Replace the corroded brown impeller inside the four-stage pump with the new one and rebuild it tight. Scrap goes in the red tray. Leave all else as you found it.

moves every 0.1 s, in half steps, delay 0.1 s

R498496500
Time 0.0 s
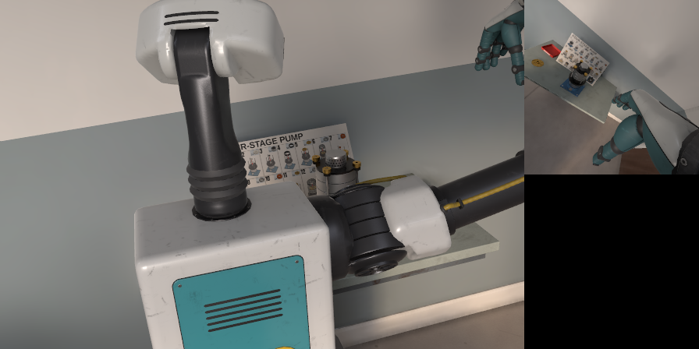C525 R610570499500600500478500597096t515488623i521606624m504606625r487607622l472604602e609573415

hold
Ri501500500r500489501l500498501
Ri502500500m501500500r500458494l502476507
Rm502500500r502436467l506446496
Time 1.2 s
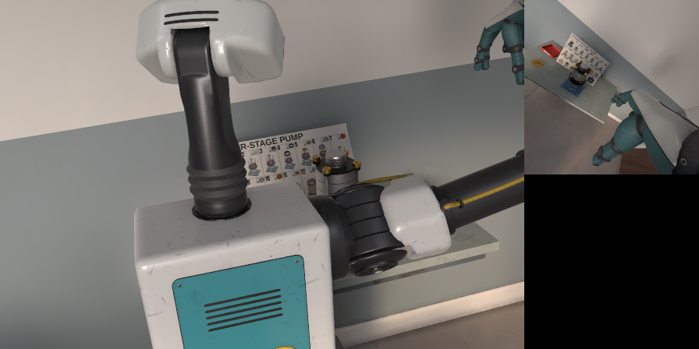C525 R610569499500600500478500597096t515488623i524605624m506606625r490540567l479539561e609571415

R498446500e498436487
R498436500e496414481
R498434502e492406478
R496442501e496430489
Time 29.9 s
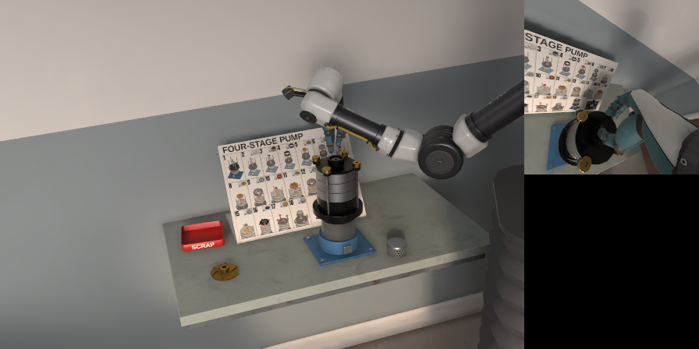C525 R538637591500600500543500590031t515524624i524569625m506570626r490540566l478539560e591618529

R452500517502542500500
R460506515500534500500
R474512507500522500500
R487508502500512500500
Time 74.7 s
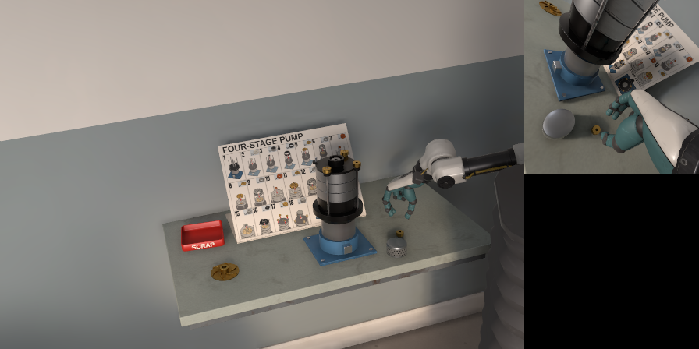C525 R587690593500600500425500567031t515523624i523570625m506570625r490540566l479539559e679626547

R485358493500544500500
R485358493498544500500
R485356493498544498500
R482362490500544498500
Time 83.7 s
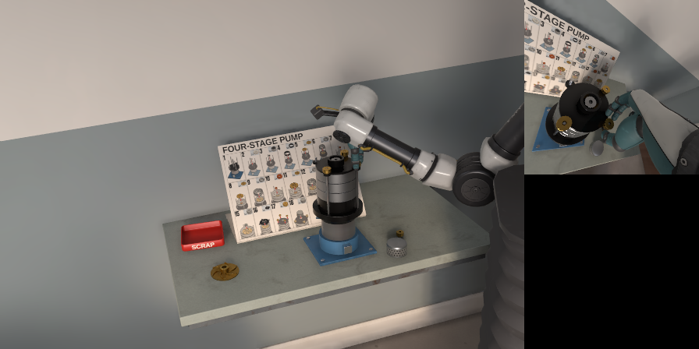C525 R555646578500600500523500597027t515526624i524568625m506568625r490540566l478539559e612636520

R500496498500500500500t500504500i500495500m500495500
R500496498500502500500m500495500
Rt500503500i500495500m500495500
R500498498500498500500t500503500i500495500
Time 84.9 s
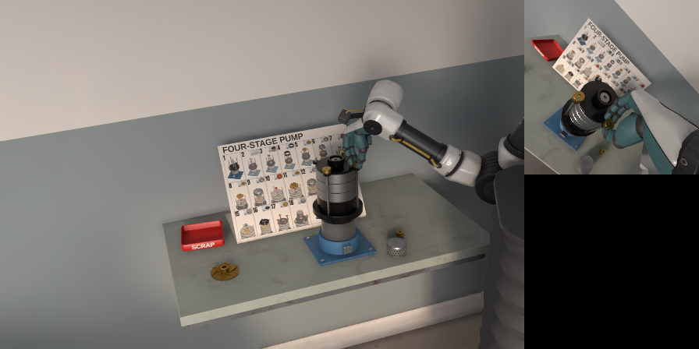C525 R555646578501600500443500582012t517532624i523559625m506559625r490540562l479539556e632639532

R502496498500390502500m499487494r500500497l500500498
R500496498500392502500t499525490l500500498
R500496498500390500500t498523491i498489496m500488495r500501497l500501498
R500496498500394500500t498521492m501489495l500501498
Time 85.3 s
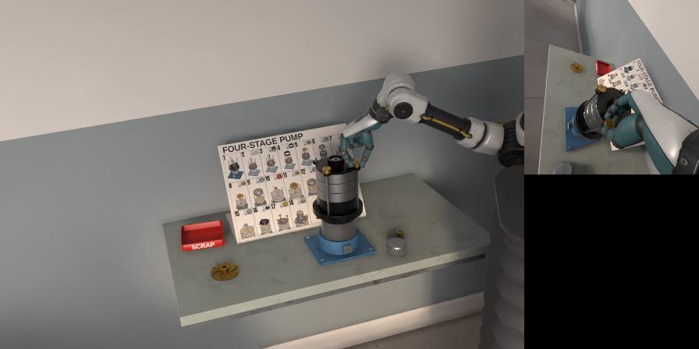C525 R555646578500600501403500522012t517532624i523559625m505559625r490540559l479540553e651627555

R500496500498394500500i499490497
R500496500498396500500t498519493i499491497m499489495r499501498l500501499
R500496500498396500500t499518494i499492497l500501499
R500498500498394500500t499517495i498493498m499490496
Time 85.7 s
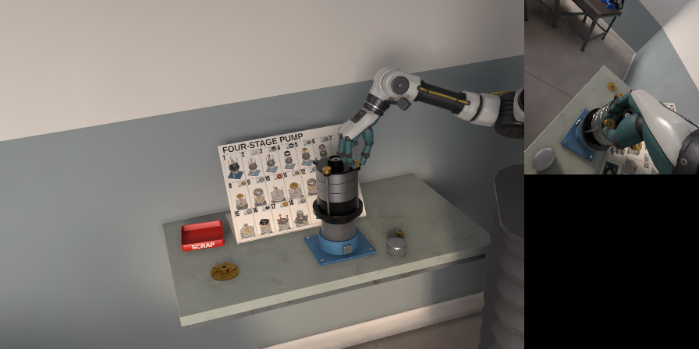C525 R555646578500600501411501454013t515532624i524559625m506560626r490541557l478541552e648617565

R500498500498392500500t499516495r500502499l500501499
R498496500500392500500
R498496500500420500500
R498496498498458500500
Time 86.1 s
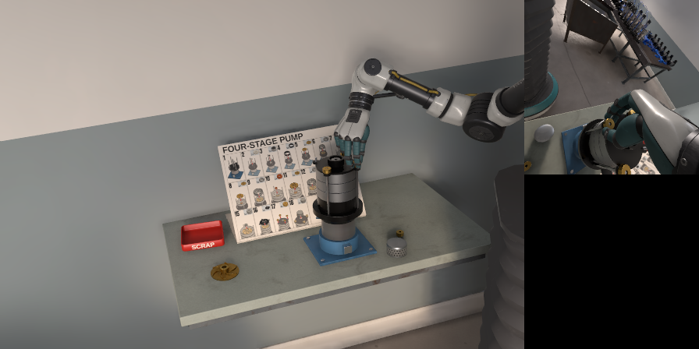C525 R555646578499600500459500409013t516531624i523559625m506560625r490543556l478542551e628617562

Rt498516495i499494498
Rm499491497
Rt498515495
Rt499510497i499496499m500494498
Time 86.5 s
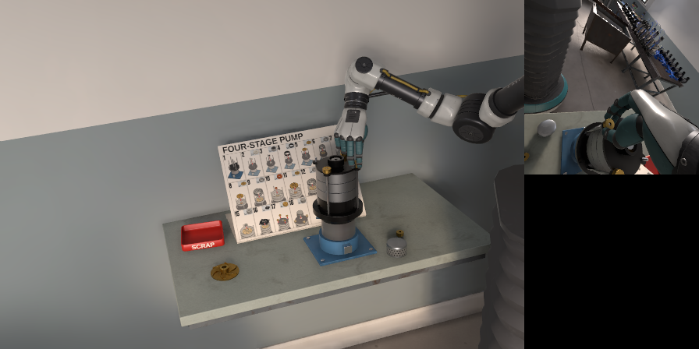C525 R555646578499600500464499407013t515531624i524559625m506560626r490543556l478542551e626616562

R498498498502500498500t500502499i500499499m501499499
Rt500499500i500502500m501502500
R498496498500506498500t500497500i500504500m500504500
R500496498500522500500t500494500i500508500m500508500r500499501l500500501
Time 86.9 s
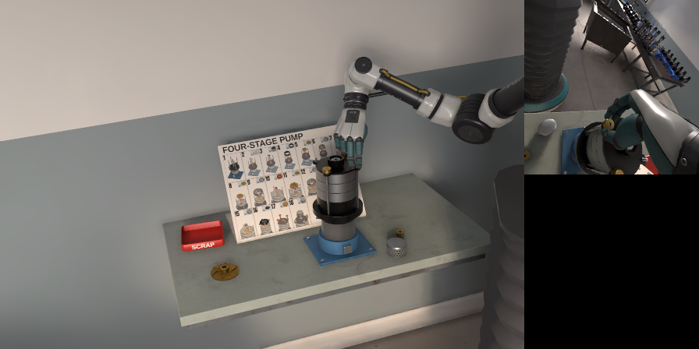C525 R555646578500600500464500407018t516529624i524561625m507562626r490543556l478542551e625616561

R500498500500558500500r500498504l500498504
R502498500500590500500t499496500m500504499l500499503
R505496497500606500500t499500500r500498506l500499504
R505494497500610502500t500502500r500500504
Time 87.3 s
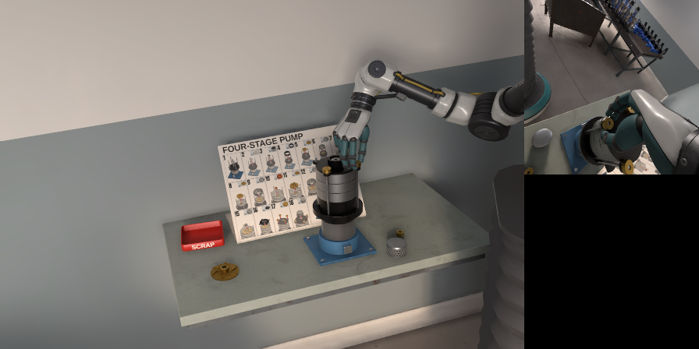C525 R555646579501600501423501436029t515524624i524568625m507568625r490541560l478541554e642617565

R501496494500608502500t500502500r500500503l501498504
R499496496500606502500r500500502
R497498495500608502500r500499503l501499503
R496498497500608500500r500500502
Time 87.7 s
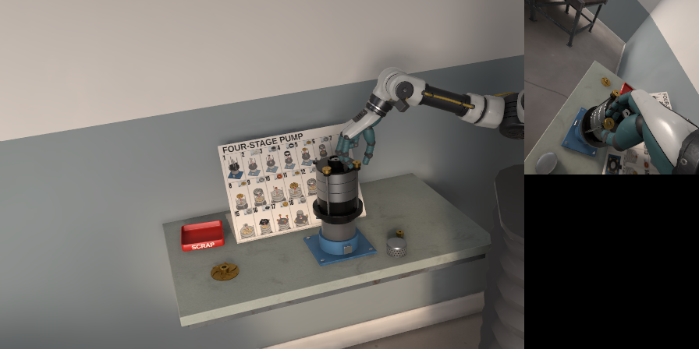C525 R555646578500600500400500502027t515526624i524568625m507568625r490540564l478539558e654621561

R498500498500610500500r500500502
R500500502500612498500m499502501l500500501
R498502502500612498500
R498500500500612498500
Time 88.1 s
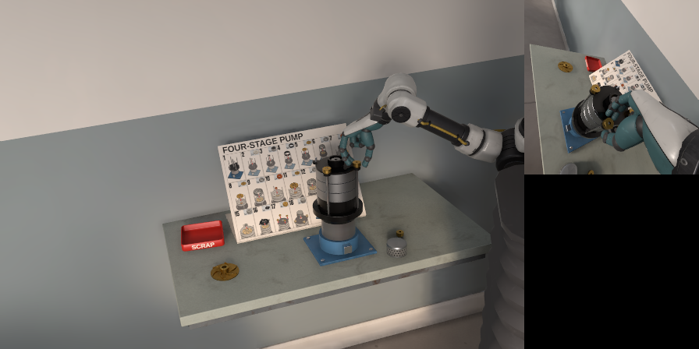C525 R555646579498600500428499569027t515526624i524568625m506568625r490540566l478539560e640637539

R499500496500612498500
R501498494501612496500
R499498494499610496500
R499496496498600498500
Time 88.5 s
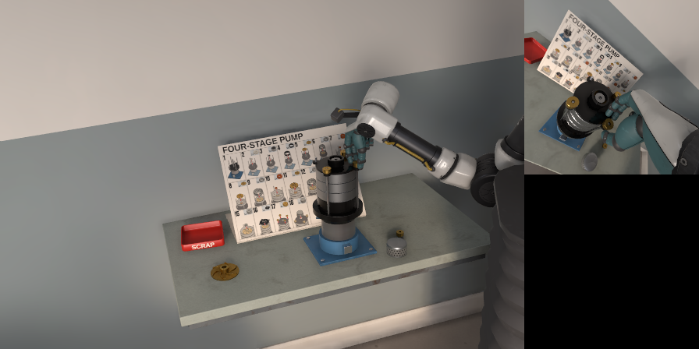C525 R555646578499600500494500600027t515526624i524568625m506568625r490540566l478539560e619639522

R498498498500566498500
R500498498
R503498496
hold
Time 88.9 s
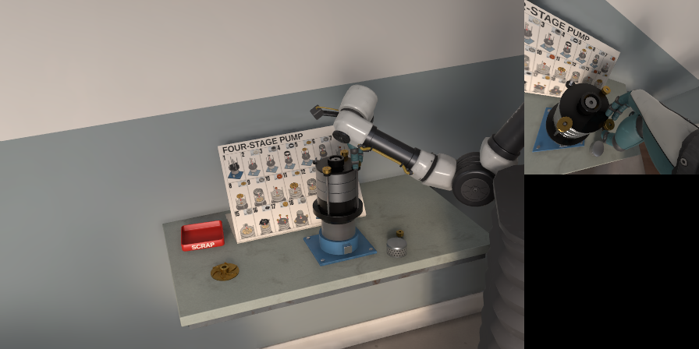C525 R555646579500600501523500597027t515526624i524568625m506568625r490540566l478539560e612636520

hold
hold
R501496496500502500500t500505500i500496500m500495500
R500496498
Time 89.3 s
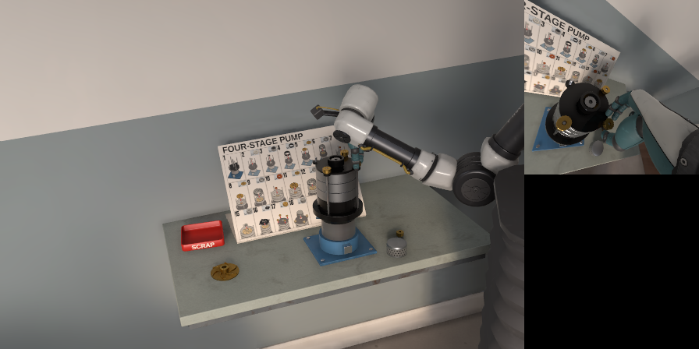C525 R555646578500600500523500597026t515526624i524567625m506567625r490540566l478539560e612636520

Rt500505500i500496500m500495500
R500498498500498500500t500504500i500496500m500495500
R501496496500490500500t500499500i500496500
R502496498500478500500t500501500i500501500m500499500
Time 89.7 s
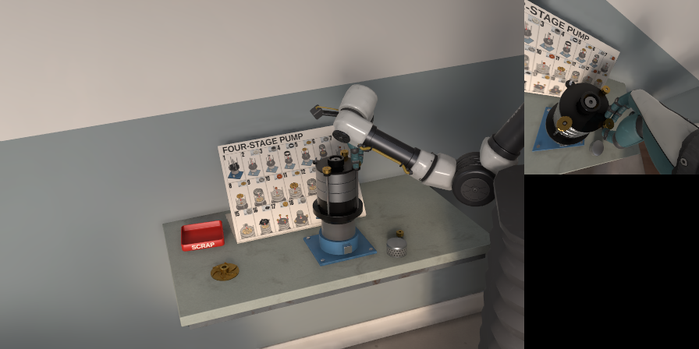C525 R555646578500600500521500598017t515530625i524562625m506562626r490540566l478539560e612636520

R502498498500446500500t501511497i499497499m500496498r500500499l501500499
R502498498500416500500t502522492i498492497m500491495r500500497l501500497
R502496498500398500500t502524491i498490497m499490495
R500496498500392500500t501525490i499489496m499489495r500500497
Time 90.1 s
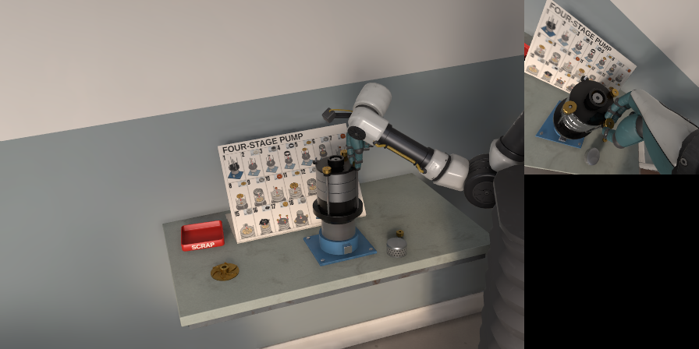C525 R555646578500600500473500596013t517533624i523561625m506560624r490540564l479539557e623640525

R500494500502392500500r500500497l501500497
R500494500502390502500t500524490
R498494500500390502500i498490496r500500497
R498494498498390500500r500500497l500500498
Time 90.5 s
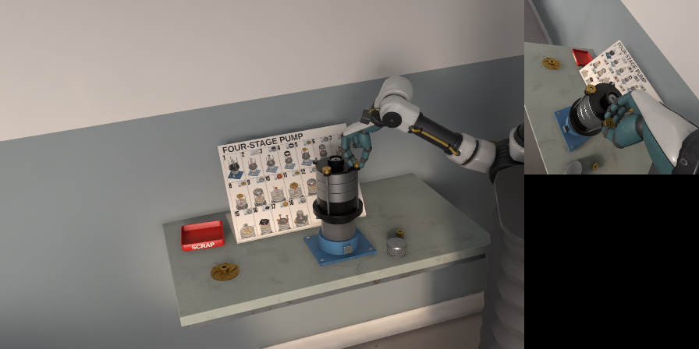C525 R555646578500600501416500554011t517533624i524560624m505559624r490540561l480539555e644634545

R498494498498390500500
R498496498500392502500
R498496498498394502500t499523490i498489496r500501498l500501498
R498494498498394502500
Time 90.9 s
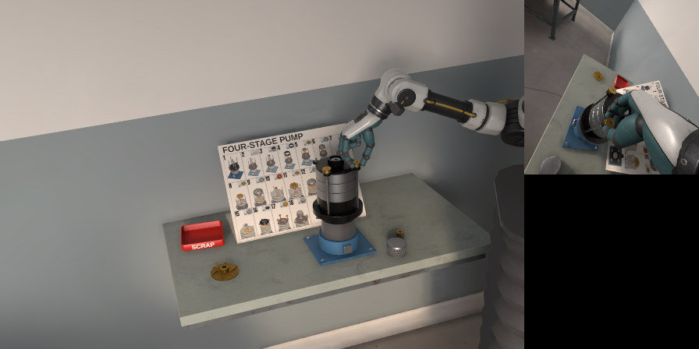C525 R556646578500600501401500484011t517534623i524561624m505560624r490540558l479539553e653619564

R496494497498394500500
R496496497500392500500t499523491r499501499l500501499
R499494496500390500500
R499494496500396500500
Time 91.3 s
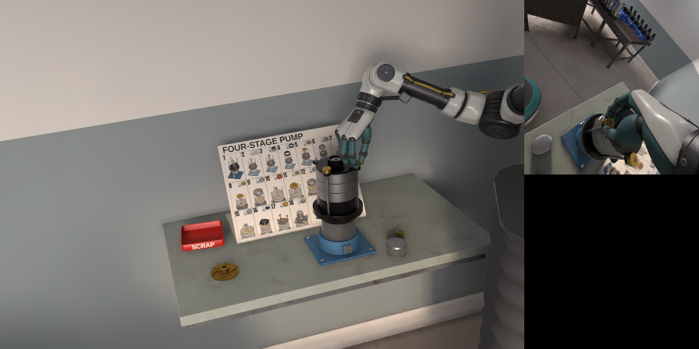C525 R555646579500600501436500423011t517534623i524561624m505560624r490541557l478541551e637617564

R499494496500428500500t498523490r500502499l500501500
R499494494500466500500
R501494494500492500500
hold
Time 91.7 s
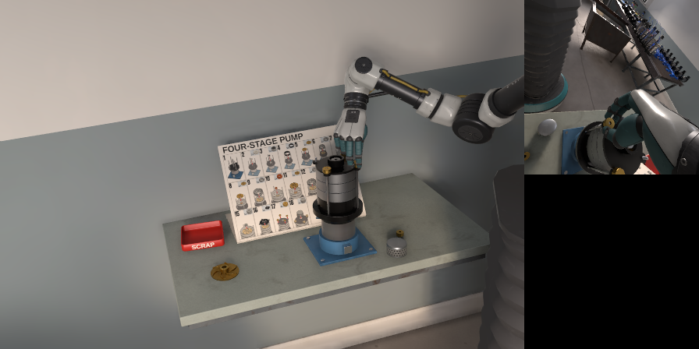C525 R555646579500600500464500407011t515533623i524560624m505559624r490543556l478542551e626616562

hold
R499496496t500514495i499495498m501494497
Rt500501500i500499500m500499500
R499494496500504500500t500498500i500502500m500502500
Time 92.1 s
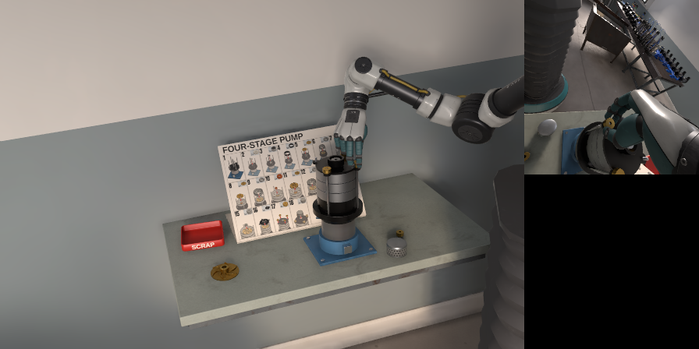C525 R555646578500600500465500406013t516532624i524560624m506560625r490543556l478542551e625616561

R499494496500516500500t500497500i500504500m499504500
R500496498502550498500t499497499i500505500m500505500
R502498498502586498500
R504498499500604500500i500501500m500502500
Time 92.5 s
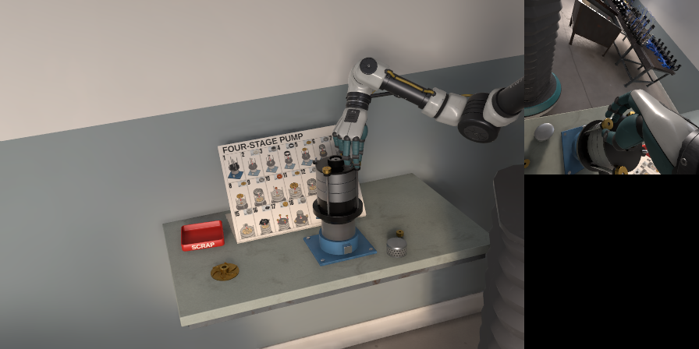C525 R555646578501600501439501421022t515528623i524565624m505564625r490543556l478542551e635617564

R505496497500610502500t500499500m500502500r500499501l500500501
R503496496500610502500i500500501r500498504l501498502
R499496496500606502500t500499501i500502501m501502501r500499503l501497503
R497498495500606502500t500499501r500499507l500499503
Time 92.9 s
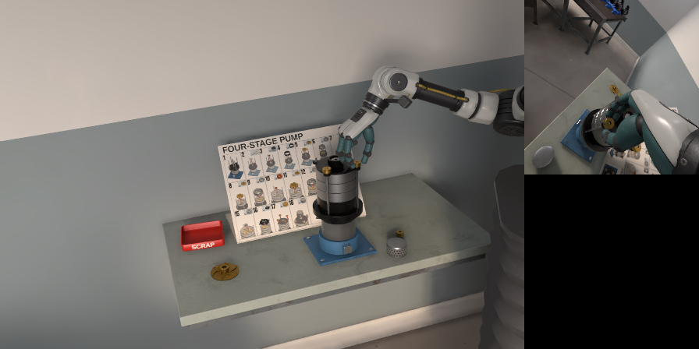C525 R556646578500600500402500482024t515527623i524566625m505566625r490541559l479540553e653618564

R497498495500608500500m501501500r500499505l500499506
R498498498502610500500i500501500r500499505
R498500502502612498500m500502500
R498500500500612498500m500503501
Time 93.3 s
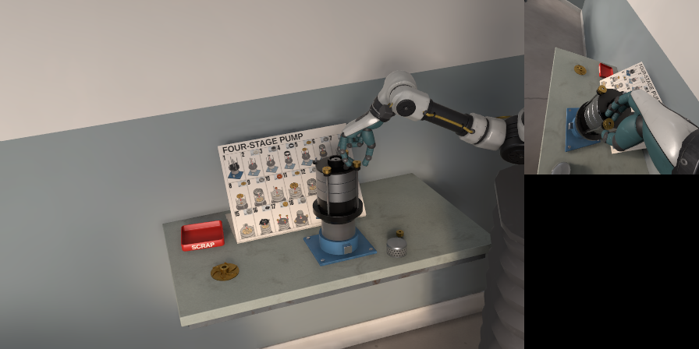C525 R555645578499600500415499552026t515526624i524567625m506566625r490540565l478539559e645634546

R498500498498610498500r500500501
R501498496500610498500
R501498496500610498500r500500501
R501498496500610498500l501500501
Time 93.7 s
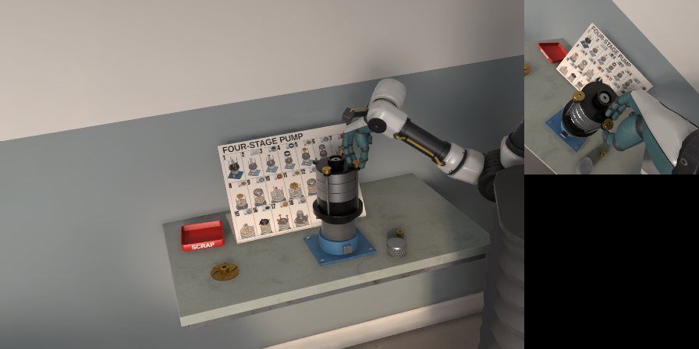C525 R555646578498600500472500596027t515526624i524567625m506568625r490540565l478539559e624640525

R499498496501604496500
R499498496501572496500
R499498496500534498500
hold
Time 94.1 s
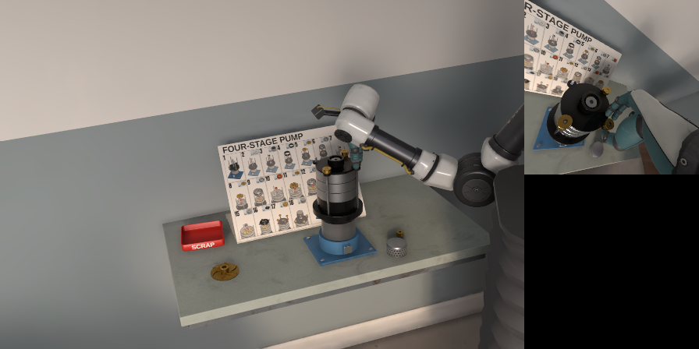C525 R555646578500600501522499597027t515526624i524567625m506568626r490540566l479539560e612636520

hold
R503496496
hold
Rt500505500i500495500m500495500
R500496498500502500500
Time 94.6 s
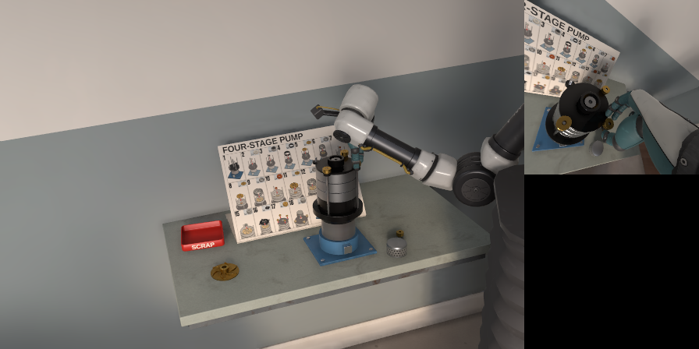C525 R555646578500600501522500597027t515526624i524567625m506568626r490540566l479539560e612636520

Ri500495500m500494500
R500496498500500500500t500504500i500496500m500495500
R500496498500496500500t500500499i499500500m500499500
R500496498500488500500t501509498i499496499m500496498r500500499l500500499
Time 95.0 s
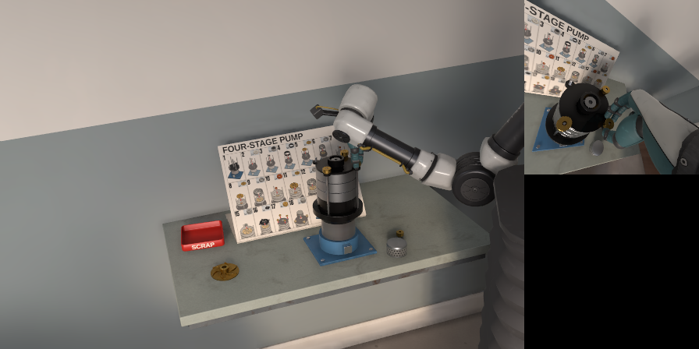C525 R555646578500600500523500597016t515530625i524561625m506562626r490540566l479539560e611636520

R503498496500468500500t502520493i498491497m499491495r500500497l500500497
R503498496500434500500t503527489i498487495m499487493
R502496498500406500500t502519493i499492497m500491496r500500497
R502496500500392500500t501516494m500492497r500500497l501501497
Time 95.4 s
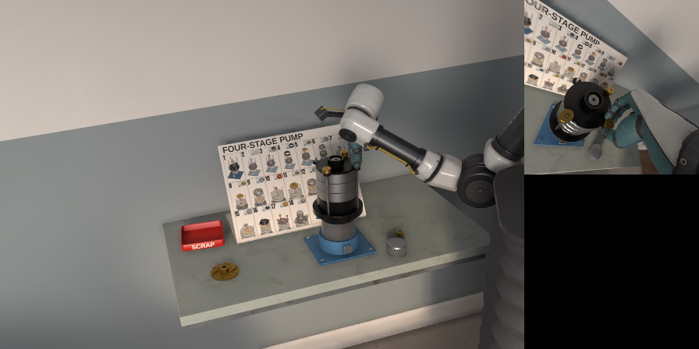C525 R555646578500600500493500600012t516533624i523560625m506561624r490540563l479539557e620639523

R502496500500390500500t500519493i499492497m500491496
R500496498502390500500t500522492i498491497m500490496r500500497
R500496498500392500500t500525490i498489496m500490495r500500497l500500498
R500496498500390500500l500500498
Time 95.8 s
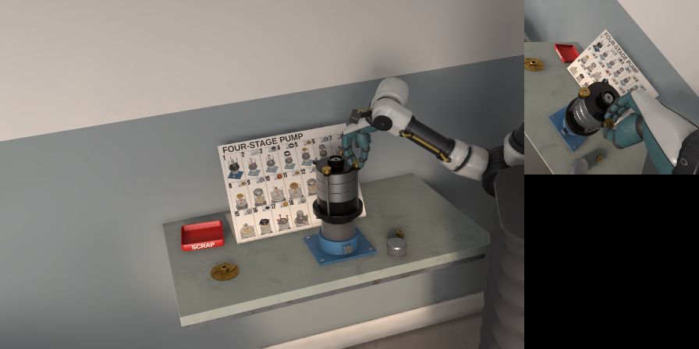C525 R555646578500600501428500570013t516532624i523560625m506561625r490540560l479540554e641636541

R500496498498392500500r500501497l500500498
R500496498498390502500l500501498
R500496498498392502500
R500496498498394502500
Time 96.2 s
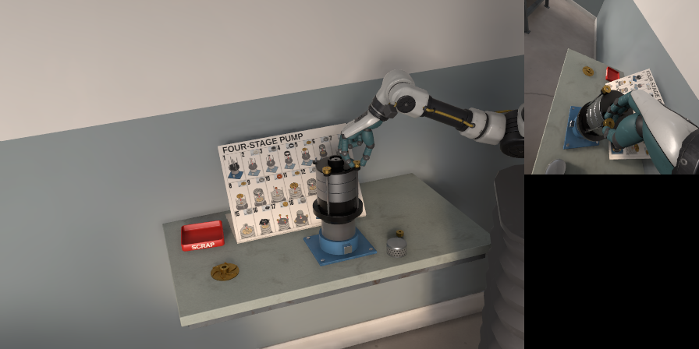C525 R555646578500600501400500503012t516533623i524560625m507561625r490541557l479540552e653620562

R498496500500396500500m499488495r499501499l500501499
R498496500500394500500
R498496498500392500500
R498496498498392500500
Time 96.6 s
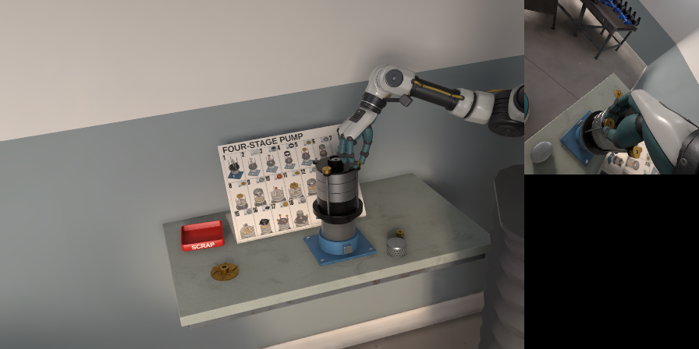C525 R555646578500600501422501437012t516533623i524560625m506561625r490542556l478542551e640617565

R498496498498406500500
R499496496498442500500
hold
hold
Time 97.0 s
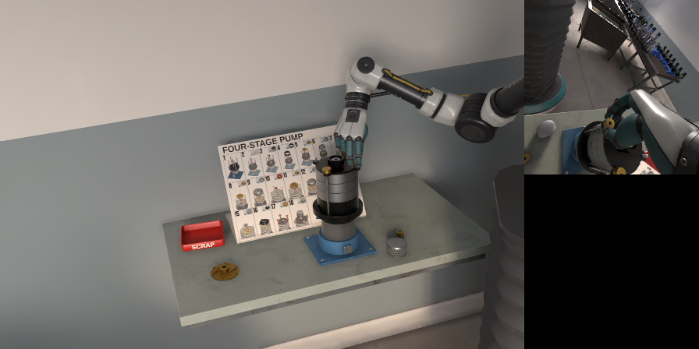C525 R555646578499600500464499407012t516533623i524559625m506561624r490542556l478542551e626616562

hold
R499496496500500498500t500515495i499493498m500493497r500501500
Rt500503500i500499500m500499500r500501500
R499496496500504498500t500498500i500502500m500502500r500499500
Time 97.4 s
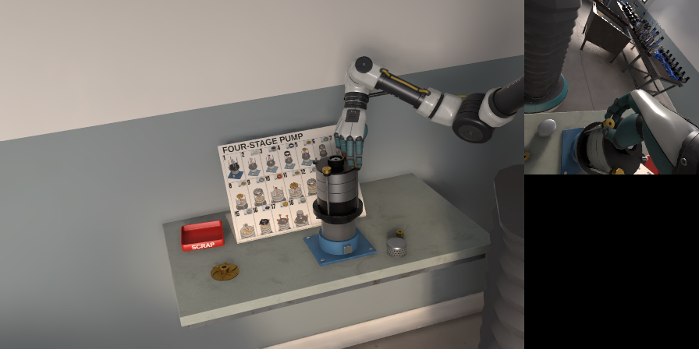C525 R555646578500600500465500406013t516533624i524560625m506561625r490542556l478542551e625616561

R501496496502516500500t500497500i500504500m500504500r500499500
R500498498502552500500t500497499i500505500m500505500
R502498498500586500500
R502496498500606500500t500498500
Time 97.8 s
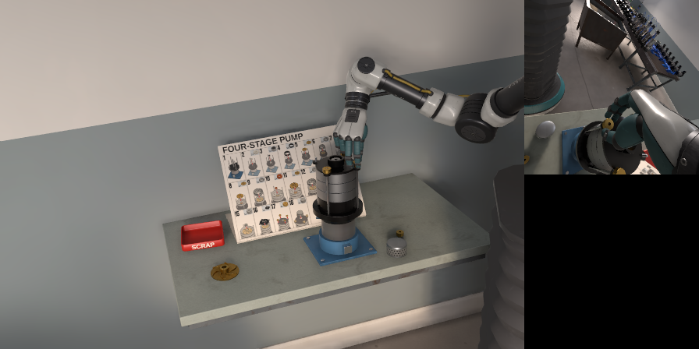C525 R555646578500600501446501416021t516528624i524564625m506565625r490541556l478542551e636617564

R503496496500608500500i500502500r500499502l500499502
R501496496500608502500t499499501i500502500m500501500r500499503l500498505
R499496496500606502500t499499500r500499507l500499504
R499496496500606502500t499499500
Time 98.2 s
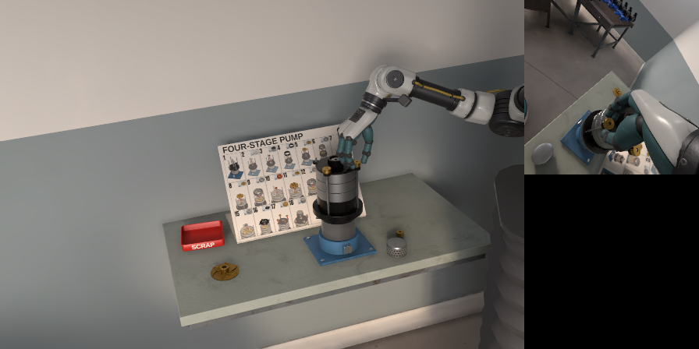C525 R555646578500600500404500473025t516527624i524566625m506567625r490540559l478540554e653618564

R497498495500610502500i500501500r500500504l501498503
R498498498500610500500r500501503l501498503
R498500502500612498500r500500502
R498500500500612498500m500502501r500500502
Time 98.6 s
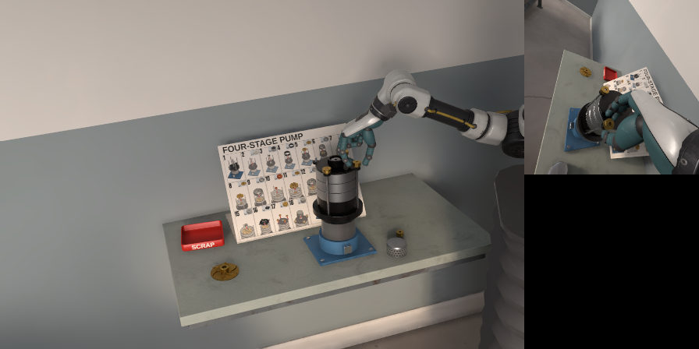C525 R555645578499600500410499544026t515526624i524567625m506567625r490540564l479538557e645633546

R498500498500610498500l500501501
R501500496500610498500
R501500496500610498500l500501501
R501500496499610496500
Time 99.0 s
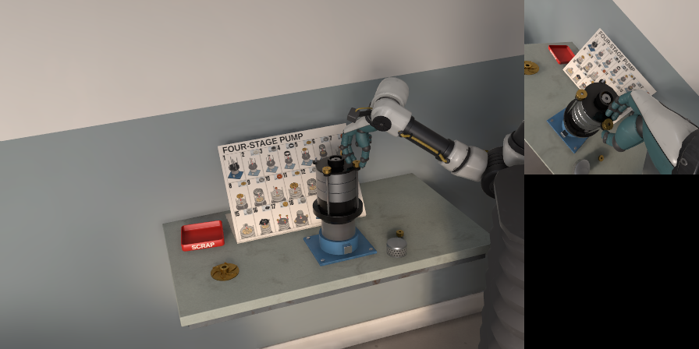C525 R555646579498600500463499593027t515526624i524568625m506568626r490540566l478539559e624640525

R499498496499606496500
R499496496500574498500
R499496496500534498500
hold
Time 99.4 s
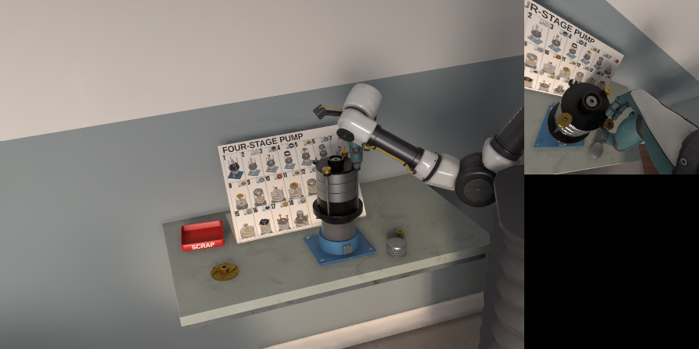C525 R555646578499600501522499598027t515526624i524568625m506568626r490540566l478539559e612636521

hold
hold
Rt500504501i500496501m500495500
hold
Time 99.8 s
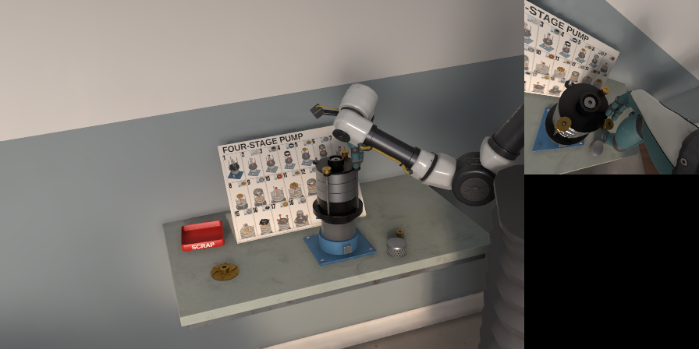C525 R555646578500600500523500597027t515526624i524568625m506568626r490540566l478539559e611636521

Rt500504500i500495500m500494500
R501498496500498500500t500506500i500494500m500495500
R501498496500492500500t500506499i499496499m500498499
R503496496500480500500t501515496i498493498m500494497r500500498l501500499
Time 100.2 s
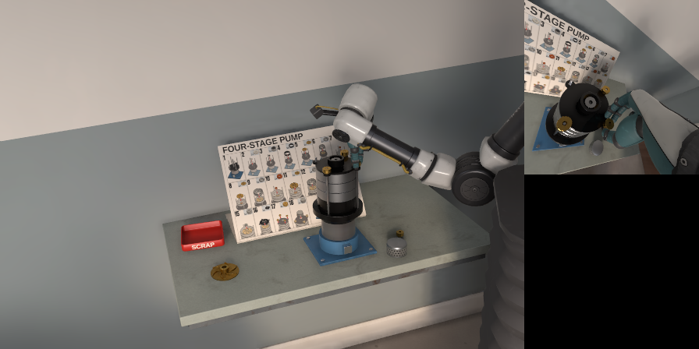C525 R555646578500600500522500598016t515530625i524561626m506562626r490540566l478539559e612636520

R502498498500448500500t502524490i498489495m499489494r500500497l501500497
R502498498500416500500
R502496498500394500500t501520492i499490496r500500497
R502494500502390500500t502525490i498489496m500488495r500500497l500500498
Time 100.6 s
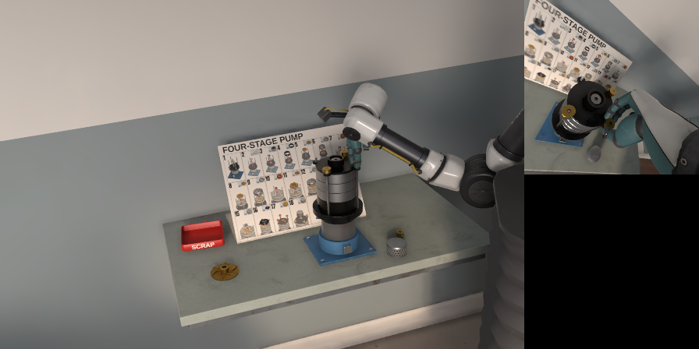C525 R555646578500600500483500598012t516533624i524560625m506561624r490540563l479539556e623639524

R502494500502390502500i498488496l501501498
R502494500500390502500r500500497l501501498
R500496498500390500500t501526489i498489496l500501498
R500496498500390500500m499489495r500501497l500500498
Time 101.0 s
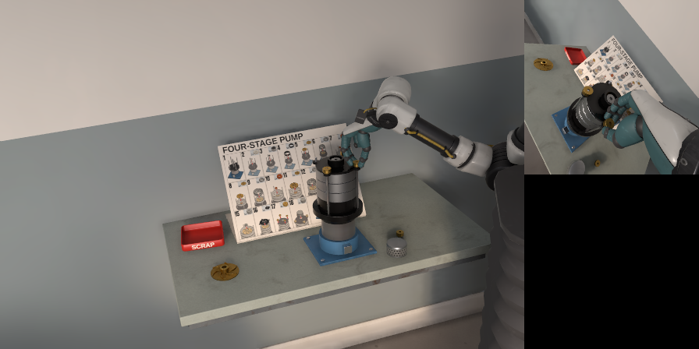C525 R555646578500600500421500561012t517532624i524560625m506560625r490540560l479540554e644634545

R500496498500390500500t500525490l500500498
R500496498498390500500
R498496500498392502500t500524491r500501498l500501499
R498496500498394502500
